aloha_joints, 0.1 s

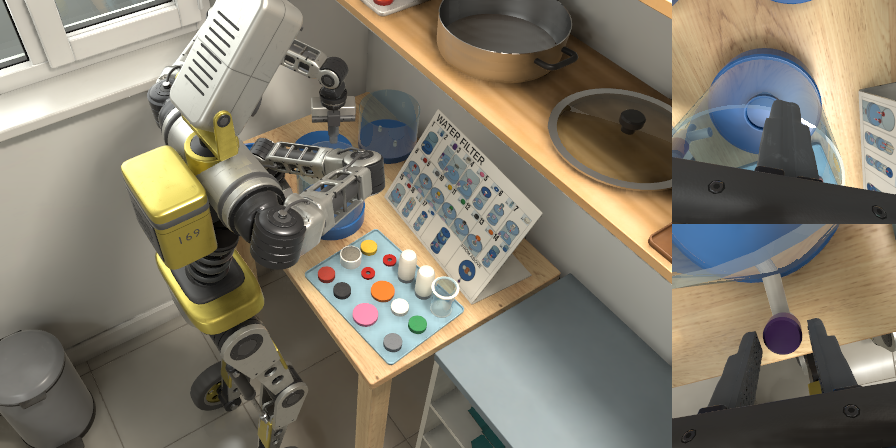R joints 75 -18 -112 94 -116 80 -56, 251 136 862, 21 -2 -98, -9 -100 0, 38. L joints 93 45 -106 101 89 -76 -65, 445 198 957, 0 0 -100, 85 -52 0, 0. Torso joints 475. Base. Camera -286 -911 2134, 36 55 -75, 83 -56 0
[1.624, 0.785, -1.854, 1.769, 1.559, -1.325, -1.136, 0.00, 1.316, -0.311, -1.961, 1.642, -2.022, 1.402, -0.971, 0.34, 0.475, 0.000, 0.000, 0.000]

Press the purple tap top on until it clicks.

[1.602, 0.781, -1.864, 1.759, 1.544, -1.297, -1.139, 0.00, 1.338, -0.300, -1.937, 1.649, -2.000, 1.413, -0.989, 0.34, 0.474, 0.000, 0.000, 0.000]
